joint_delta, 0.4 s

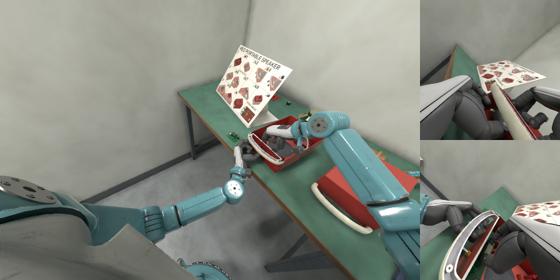R joints 72 9 -51 70 59 -70 -17, 615 9 50, 1 1 -100, 48 87 1, 8, tips 14 33 123, 15 67 125, 7 45 63. L joints 24 3 -40 84 96 45 5, 618 59 39, 85 -52 8, -52 -86 0, 13, tips 27 -26 108, 18 -64 108, 6 -44 74. Torso joints 205. Base. Head 29 46. Camera 179 38 480, 61 33 -72, 48 -88 0

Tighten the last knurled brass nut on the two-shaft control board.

R493499495496498501497492t507542476i510455475m500500500 L493489495498495509489495t489497499i500500499m500500500 T499 B500500500
